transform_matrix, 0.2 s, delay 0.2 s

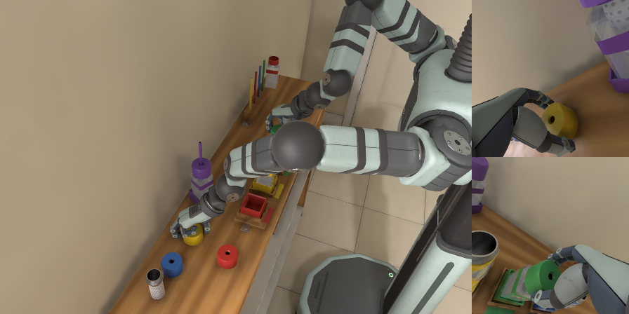R 442 -7 148, 1 0 -100, 92 -40 1, 45, tips 10 10 104, 21 67 105, 6 69 105, -8 35 48. L 565 335 25, 0 1 -100, -87 -50 -1, 62, tips 13 -2 105, 20 -77 106, 5 -77 106, -8 -34 56. Base. Camera 245 875 875, 26 -69 -68, -93 -37 2
right matrix: 0.401 0.916 0.013 0.442 0.916 -0.401 0.002 -0.007 0.007 0.011 -1.000 0.148; gripper: 0.045; thumb: 0.010 0.010 0.104; index: 0.021 0.067 0.105; middle: 0.006 0.069 0.105; ring: -0.008 0.035 0.048
left matrix: 0.496 -0.868 0.003 0.565 -0.868 -0.496 0.010 0.335 -0.007 -0.007 -1.000 0.025; gripper: 0.062; thumb: 0.013 -0.002 0.105; index: 0.020 -0.077 0.106; middle: 0.005 -0.077 0.106; ring: -0.008 -0.034 0.056
base: 0.000 0.000 0.000

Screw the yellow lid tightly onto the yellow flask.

right matrix: 0.457 0.889 0.012 0.442 0.889 -0.457 0.000 -0.007 0.005 0.010 -1.000 0.147; gripper: 0.030; thumb: 0.020 0.040 0.097; index: 0.018 0.052 0.103; middle: 0.005 0.053 0.101; ring: -0.009 0.036 0.047
left gripper: 0.063; thumb: 0.013 -0.001 0.105; index: 0.020 -0.076 0.106; ring: -0.008 -0.034 0.055
